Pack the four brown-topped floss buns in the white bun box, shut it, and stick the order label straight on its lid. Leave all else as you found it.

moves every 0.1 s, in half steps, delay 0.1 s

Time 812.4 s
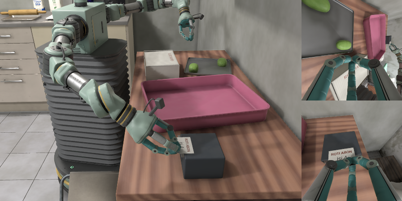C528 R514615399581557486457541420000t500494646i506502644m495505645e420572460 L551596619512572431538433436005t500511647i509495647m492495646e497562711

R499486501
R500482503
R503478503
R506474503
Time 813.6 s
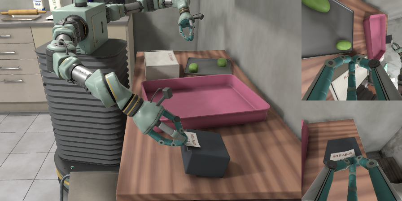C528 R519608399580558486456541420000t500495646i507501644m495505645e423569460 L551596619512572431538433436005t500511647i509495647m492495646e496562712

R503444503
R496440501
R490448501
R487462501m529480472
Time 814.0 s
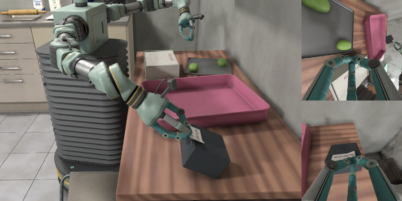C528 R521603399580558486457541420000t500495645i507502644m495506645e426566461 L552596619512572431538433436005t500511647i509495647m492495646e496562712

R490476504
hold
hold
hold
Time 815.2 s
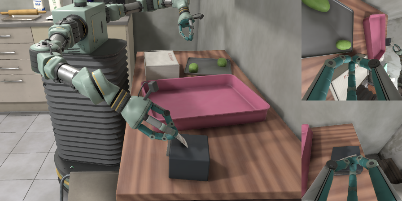C528 R511605400584552484458543420000t500495645i507502644m496506645e411568459 L551596619512572431538433436005t500511647i509495647m492495646e497562711

R472524517500518503500i478490484
R474520520500520503500
R480518520500522503500
R484516521500522500500
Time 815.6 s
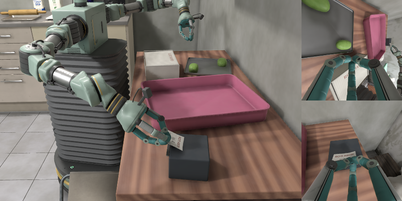C528 R506610403581553475449543425000t500495646i507502645m496506645e402569458 L551596619512572431538433436005t500511647i509495647m492495646e496562711

R489514520500522500500
R493510521500522497500
R493510518500518497500
R494508514500514497500
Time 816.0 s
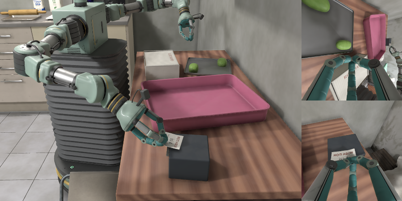C528 R505613405578553466441542431000t500495646i507502645m496506645e397570458 L551596619512572431538433436005t500511647i509495647m492495646e497562711

R494508511499510499500
R496506507500508500500
R496504507500504500500t500519488i477489483m520484482
R497502506t500522485i474487479m523482478
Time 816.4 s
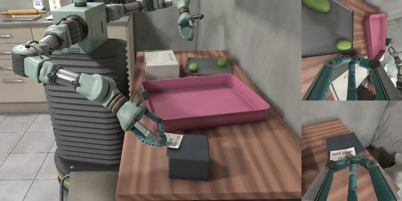C528 R504615407575552460436543436000t500495646i507502645m496506645e396570459 L551596619512572431538433436005t500511647i509495647m492495646e497562711

Rt500521486i475488480m523483479
Rt500518488i478490484m519485483
hold
hold
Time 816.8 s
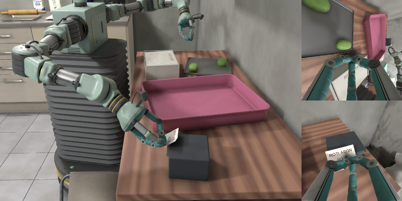C528 R504615407575552460436543436000t500495646i507502644m496506645e396570459 L551596619512572431538433436005t500511647i509495647m492495646e497562711

hold
R499496501
R497496500
hold
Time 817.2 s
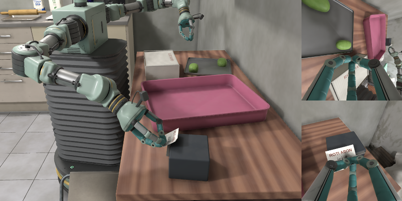C528 R504615407575552460436543436000t500495646i507502644m496506645e396570459 L551596619512572431538433436005t500511647i509495647m492495646e497562711

hold
hold
R493476521 L494498500
R490458547501498501500 L492500500500502497500
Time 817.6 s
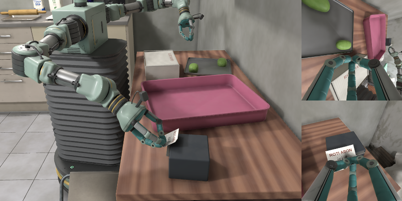C528 R504615407575552460436543436000t500495646i507502644m496506645e396570459 L551596619512572431538433436005t500511647i509495647m492495646e497562711

R493446581503494506500 L486502500500504497500
R498454609504492510500 L483502500500506497500
R505464627506492514500 L482504499500506497500
R509474634506492514500 L480504497500506497500
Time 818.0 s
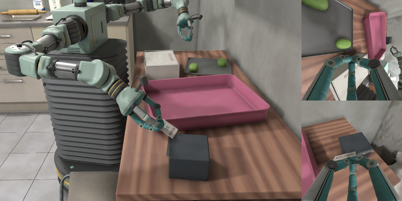C528 R503609418575555462437542435000t500495646i507502644m496506645e391570459 L549597619512572431536432436005t500511647i509495647m492495646e496563712

R509480637506492514500t500521486i476488481m522483480 L479506496500506497500
R509484637504492516500t500519487i477489482m521484481 L476504496500506497500
R509486640504494516500t500518488i478490484m519485483 L476504496501506496500
R509488640504494516500 L476504496501508496500
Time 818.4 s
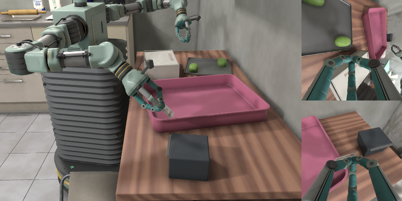C528 R505605445571563468436538433000t500495646i507502644m496506645e392569459 L545598617510572431532432434005t500511647i509495647m492495646e496563713

R508490639504494516500 L476506496501508496500
R508490639504494516500e572474499 L475506494501508496500e499504499
R508490639504494516500e583466502 L472506494500508494500e497504503
R505488639503494514500 L470506493500508494500
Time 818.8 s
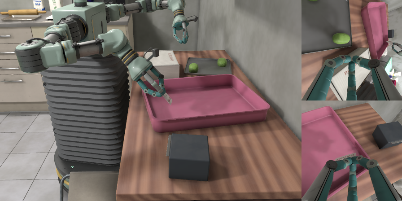C528 R506604466566569472435534432000t500495646i507502644m496506645e401567458 L542599617509572431527432432005t500511647i509495647m492495646e495564714

R504490637501494516500 L469510494500510494500
R502488639501494516500 L470506493500510494500
R504490640501494516500 L469506494501510496500
R504490640501494516500e629450539 L472506494500508497500
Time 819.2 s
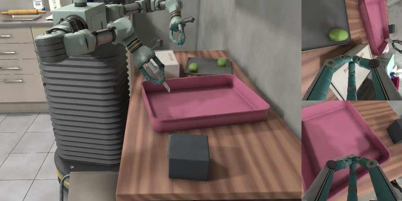C528 R507603493560576475434529430000t500495646i507502644m496506645e418560460 L536601615508572431520431431005t500511647i509495647m492495646e494564715

R502490639501494513500e629446550 L472506494500508497500
R500490639501496513500 L472506494499508496500
R497492639500496511500 L472506494500508494500
R497492639500496511500 L473506493500508494500
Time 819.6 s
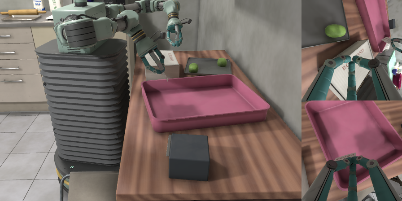C528 R508602517554581477434524428000t500495646i507502644m496506645e440551467 L532603614506572430515431430005t500511647i509495647m492495646e493565716

R494492639499494510500 L475506494501508496500
R490492637499494510500 L476506493501508496500
R485494639499494507500 L477504494
R484496637499496507500 L477504494500506497500
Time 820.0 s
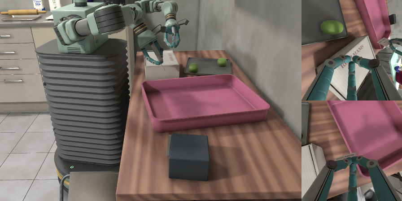C528 R507601541550584478435519426000t500495646i507502644m496506645e462544484 L528604613504572431510431429005t500511647i509495647m492495646e493566716

R481498637499496504500 L479504496500506497500
R480500636497494506500 L479504496500506497500
R480504636499494504500 L482502496500506497500
R481508634499494504500 L482502496500506497500
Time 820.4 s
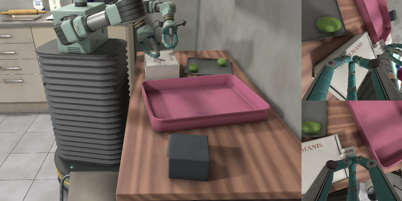C528 R504601566548585478437515424000t500495646i507502644m495505645e479539507 L524605612503572431507431428005t500511647i509495647m492495646e493566716

R483514627500494503500 L483502494
R485518616500496503500 L486502494500504497500
R494526590 L487500496
R501528566500498500500 L489500494
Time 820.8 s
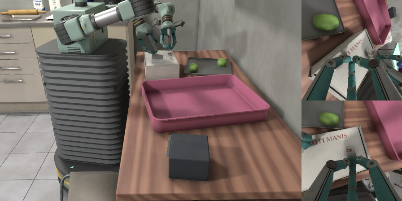C528 R502604586547586478439514422000t500495646i507502644m495506645e488539531 L522606612502572430504430428005t500511647i509495647m492495646e493567717

R504522535500498500500 L493498496501502499500
L496498496
hold
hold
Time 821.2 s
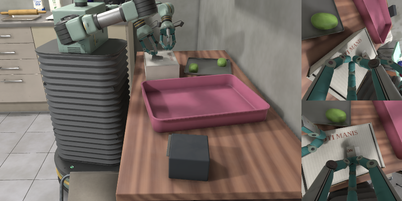C528 R502608595546586478439513422000t500495646i507502644m495506645e491542541 L521606611502572431502431428005t500511647i509495647m492495646e493567716

hold
hold
hold
R497498497 L497496497
L496496496
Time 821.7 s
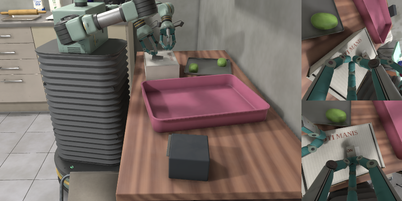C528 R502608595546586479439513422000t500495646i507502644m495506645e491542541 L521606611502572431502431428005t500511647i509495647m492495646e493567716

hold
R497498497
hold
hold
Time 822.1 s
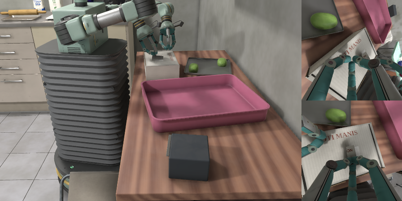C528 R502608594546586479439513422000t500495646i507502644m495506645e491542541 L521606611502572431502431428005t500511647i509495647m492495646e493567716

R497486494516500501500 L501496510
R497474492531500503500 L506494520
R499470493542500503500 L508494528
R499476496545500503500 L508492528
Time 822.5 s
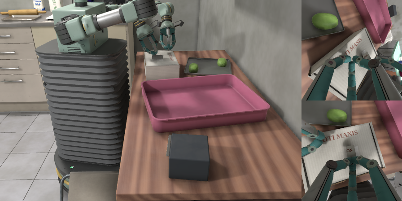C528 R502606594546588485439518423000t500495646i507502644m495506645e490543535 L522606613502572431502431428005t500511647i509495647m492495646e492567717

R497484503545500503500 L507494530
R499486507545500503500 L508492531
R497488511542500503500 L508494531
R497490511542500503500e489582441 L508492528
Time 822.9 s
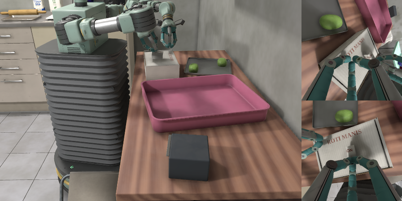C528 R502603595544589509438537431000t500495646i507502644m495506645e489552521 L523605618502572431502431428005t500511647i509495647m492495646e489567721

R497492511545500503500 L504494518
R497494508542500503500 L500496508
R497494506530500502500
hold
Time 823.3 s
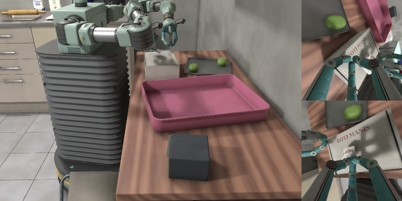C528 R502602598542586530438551441000t500495646i507502644m495506645e487566511 L525605622502572431502431428005t500511647i509495647m492495646e487567722

hold
R497498500
hold
L497498494
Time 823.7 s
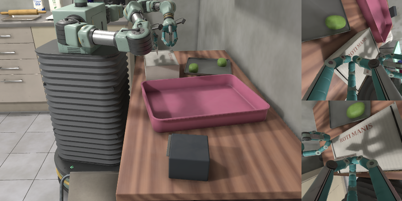C528 R502601599542583538438556446000t500495646i507502644m495506645e486570509 L525605622502572431502431428005t500511647i509495647m492495646e487567723

R499500493493504496500 L494500483
R500500489484506490500 L490502470
R500502486477510486500 L487504462
R500502486476510484500 L485504459
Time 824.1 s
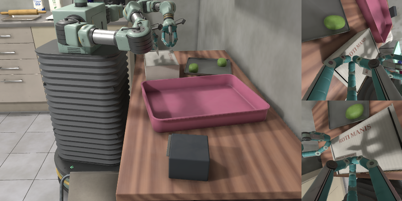C528 R502602598544583534438556445000t500495646i507502644m495506645e486567510 L524605620502572431502431428005t500511647i509495647m492495646e488567721

R501502484475510483500 L486504458e523496477
R501502484475510483500 L485504456
R501502484476510484500 L486504458
R500502486477510486500 L486504460
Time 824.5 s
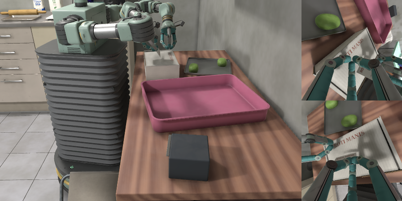C528 R503602595554582518440553440000t500495646i507502644m495506645e488558516 L522606613502572431502431428005t500511647i509495647m492495646e492567717

R499500490484506490500e501458530 L489502472
Re500476514
hold
L499498499
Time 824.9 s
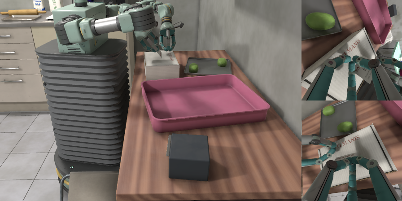C528 R504603593560580507441551437000t500495646i507502644m495506645e489550522 L521607608502572431502431428005t500511647i509495647m492495646e495567714

hold
R499498499499498499500 L499498499
R500502500490492499500 L493498499
R499506501480484497500 L486498497
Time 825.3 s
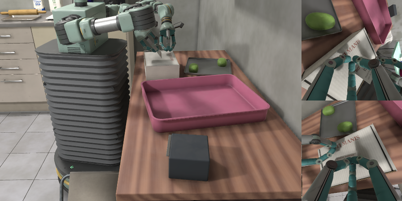C528 R504603593560580507441550437000t500495646i507502644m495506645e489550522 L521607608502572431502431428005t500511647i509495647m492495646e495567714

R497510500480482497500 L480500497
R494512500e499488510 L477500494
R487514499496494499500e499490504 L475502491
R483516497e499490507 L473500487
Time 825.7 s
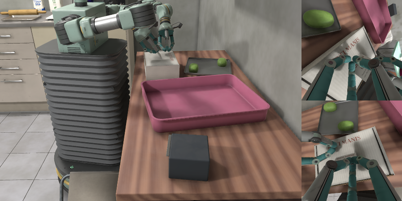C528 R504605593561579505447544428000t500495646i507502644m495506645e489547524 L518608607502572431502431428005t500511647i509495647m492495646e494567714

R480518497e501502510 L472500486
R483520497 L472500486
R484522499 L472502486
R487524499e504508507 L473504487
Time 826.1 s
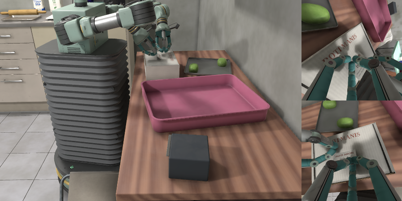C528 R501608593561579505448544427000t500495646i507502644m495506645e489546526 L515608606502572431502431428005t500511647i509495647m492495646e495567714

R490516499 L482502490
L489500494
R496500499
hold
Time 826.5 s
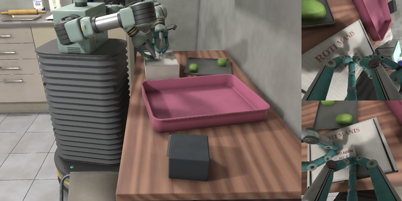C528 R500612593561579505448544427000t500495646i507502644m495506645e490547528 L511609604502572431502431428005t500511647i509495647m492495646e495567713

hold
L486502491
L473506484
L470512482
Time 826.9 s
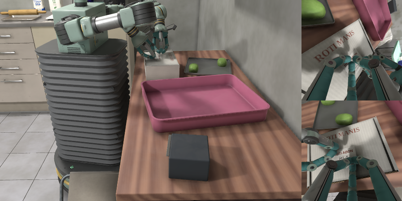C528 R500612593561579505448544427000t500495646i507502644m495506645e490547528 L511609604502572431502431428005t500511647i509495647m492495646e496567713

L477516486
L486522491
L490524496
L493518499
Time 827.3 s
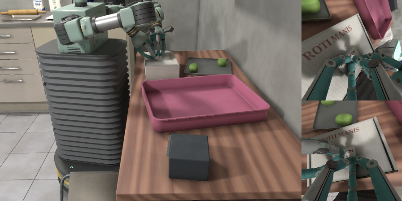C528 R500612593561579505448544427000t500495646i507502644m495506645e490547528 L507612601502572431502431428005t500511647i509495647m492495646e497569711

Lm499499501
Lm498497502
Li500496501m498496502
Li500495502m498495503
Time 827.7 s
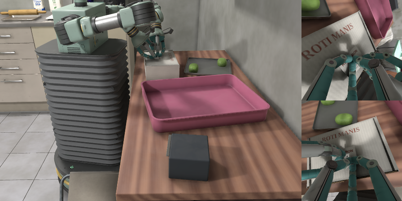C528 R500612593561579505448544427000t500495646i507502644m495506645e490547528 L506614601502572431502430428003t500511647i509498646m492498645e497570712

Rt500514492i483492489m515489488 Li501494502m497494503
Rt500505498i494497497m506496497 Li501493502
R499494499t500499500i501500500m499500500 L497506497m497493503
Rt500498500i502501500m498501500 Li501492502
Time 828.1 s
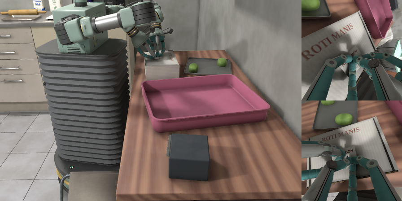C528 R500612593561579505448544427000t500495646i507502645m495506645e490547528 L506614601502572431502430428003t500511647i509498646m492498645e497570712

Rt500497499i502502499m497501499 Lm496492503
Rt500497499i503502500m498501499 Li501492502
Rt500487500i510507501m490505499 Li502492502m496492503
Ri509507502m488505500 Li502491502m496492503
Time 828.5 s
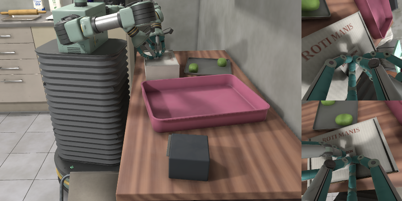C528 R500612593561579505448544427006t500491646i510503645m490508646e490547528 L506614601502572430502430428003t500511647i508497646m492497646e497570712

Rt500490501m488505500 Li502491503m496491504
Ri503503501m490503500 Li502491503
Rt500497500m491503500
Rt500497501i501501500m492503501 Li503491503m495491503
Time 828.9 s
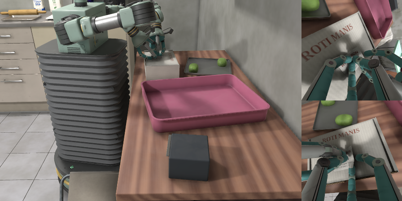C528 R500611593561579505448544427025t500480646i518510646m482511645e490547528 L506614601502572430502430428003t500510647i508496646m492496646e497570712

R496496499t500496501m492504502 Li503491503
R494492500 Lm495490503
R494490500t500496501m493504503 Li504490503
R494490500 Lt500501500
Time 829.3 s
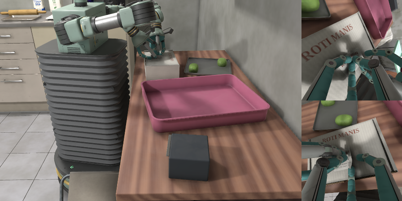C528 R500611593561579505448544427029t500479646i519511646m479511645e490546527 L506613601503572430502430428003t500510647i508496646m491496646e497570712

R494490497500500503500m497502502
R493490496500500506500m499501501 Li505490504
R489490494499500510500m503499500
R484492493500500511500t500501500m506497499
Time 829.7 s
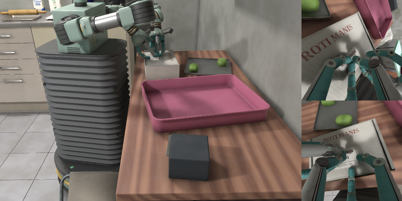C528 R499610592560580505447544427035t500476647i519511646m474514648e489546527 L506613601503572430502430428004t500511647i508495646m491495646e497570712

R482494490499500513500m506497499 Lm495490504
R480494486500500514500t500502500 Li506490504
R480492483499500516500
R482492482499500516500 Lm494490504
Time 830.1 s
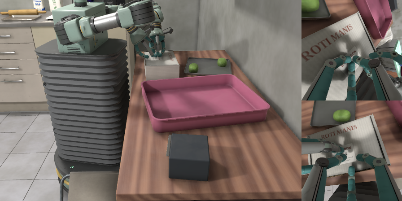C528 R496609591554584504444539427030t500477647i519511646m479512647e488546524 L506613601503572430502430428004t500511647i508495646m491495646e497570712

R483492480499500516500m501500500
Li506490504
R492496491
Li507490504
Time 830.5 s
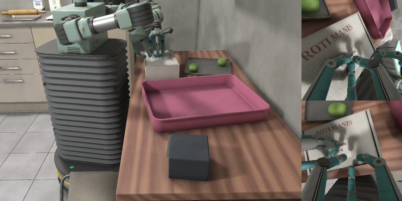C528 R493608588546588504441534426029t500477647i519511646m480511647e487546520 L506613601503572430502430428004t500511647i508495646m491495646e497570712

hold
hold
R503488475 L496496504m493490504
R506478452 L496486510i508490504
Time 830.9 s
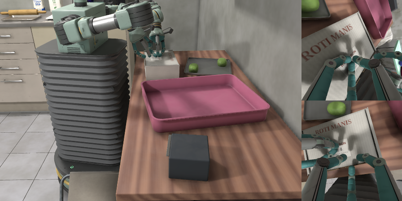C528 R493608588546589504441533426029t500477647i519511646m480511647e487546520 L506613601503572430502430428004t500511647i508495646m492495646e497570712

R510470431 L496492518501500501500
R510470428 L496508524
R512472429 L496518521i503496501m498497501
R514474429 L496518513i501496501m499497501
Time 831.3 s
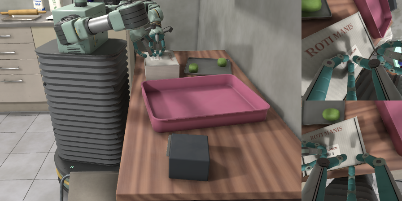C528 R495603577546589504441533426029t500477647i519511646m480511647e481545508 L506612604502572430502430429012t500511647i514492648m487492649e495569714

R517476429 L491502506i500494501m500495501
R519478434 L486488503i499493501m500494501
R513484453 L475494500i498492501m501493501
L467506498i497495500m500496500e501498499
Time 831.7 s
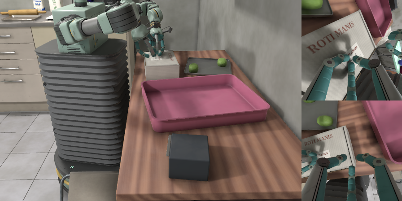C528 R498600566546589504441533426029t500477647i519511646m480511647e472545494 L505612605502572430502430428011t500511647i513493648m489492648e494570715

L472516500m501501499
R497496500 L483516500i497498500m500502500
L493500493i498497501m499501501
L496486482i498495501
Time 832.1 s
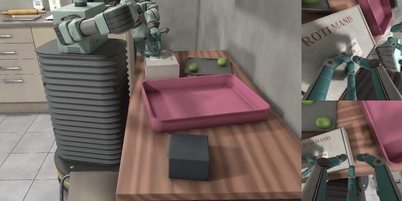C528 R498599563546589504441533426029t500477647i519511646m480511647e469545491 L501613605503572430502430428005t500511647i510495647m492494646e493569716

L497490466m497499501
L500504460m499501500
R497498500 L500516469i501503499m500501499
L500514483i501503500
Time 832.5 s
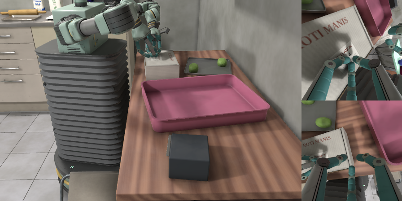C528 R498599563546589504441533426029t500477647i519511646m480511647e469544491 L501613600502572431502431428006t500511647i507492646m490494647e497569711

L499496487i503501501m501500500
L500482483
L500488469i503498502
L500504460
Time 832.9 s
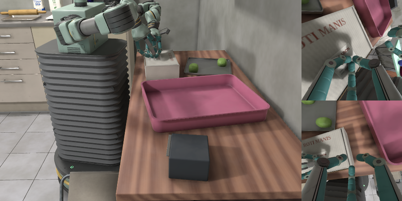C528 R498599563546589504441533426029t500477647i519511646m480511647e469544491 L501612597502572431502431428005t500511647i509495647m491495647e499570708

L499516467
Li500500499
L503494497i500499500
L510482501m499498501
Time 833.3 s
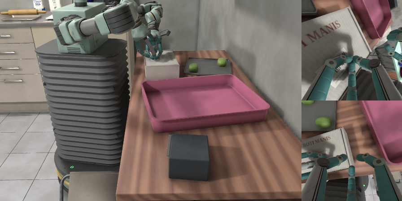C528 R498599563546589504441533426029t500477647i519511646m480511647e469544491 L502614592502572431502431428003t500511647i508497646m492496646e502571703

L523488503i501497501
L528504503i501499500e500494500
L523514503e499504501
hold
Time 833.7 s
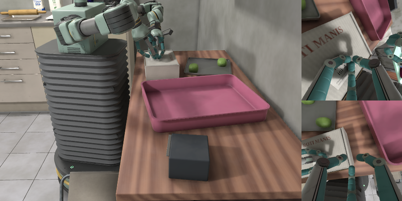C528 R498599563546589504441533426029t500477647i519511646m480511647e469544491 L506613592502572431502431428005t500511647i509495646m491495647e502569703

L501490501i501499501
L500466503
L499430513i501498502
L497404525
